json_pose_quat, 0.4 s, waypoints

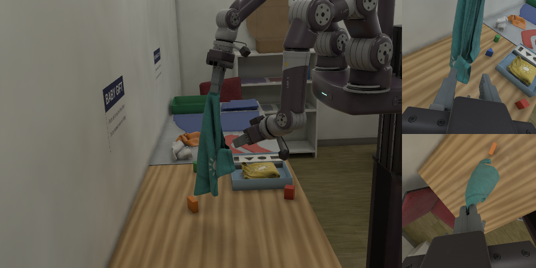R 510 93 485, 23 14 -96, -48 -85 -24, 4. L 432 176 332, 54 -69 -48, -79 -62 1, 40. Base. Camera 528 1400 734, 3 -96 -29, -100 -1 -5
{"right": {"position": [0.510, 0.093, 0.485], "rotation": [0.101, -0.956, 0.259, -0.093], "gripper": 0.004}, "left": {"position": [0.432, 0.176, 0.332], "rotation": [0.227, 0.776, -0.373, 0.454], "gripper": 0.040}, "base": [0.000, 0.000, 0.000]}

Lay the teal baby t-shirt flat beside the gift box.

{"right": {"position": [0.509, 0.092, 0.485], "rotation": [0.100, -0.956, 0.261, -0.094], "gripper": 0.006}, "left": {"position": [0.454, 0.175, 0.331], "rotation": [0.287, 0.718, -0.439, 0.458]}}
